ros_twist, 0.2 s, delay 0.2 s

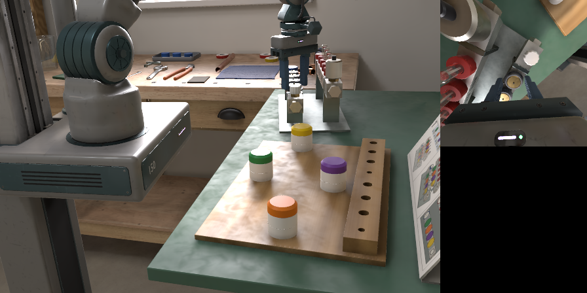R 409 356 105, 0 0 -100, -75 -66 0, 48. Base. Camera 484 -824 397, -21 91 -36, 98 21 -6

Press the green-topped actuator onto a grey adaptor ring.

twist: {linear: {x: -0.025, y: -0.201, z: 0.084}, angular: {x: 0.00, y: 0.00, z: 0.45}}
gripper: {position: 0.048}
cmd_vel: {linear: {x: 0.000, y: 0.000}, angular: {z: 0.00}}
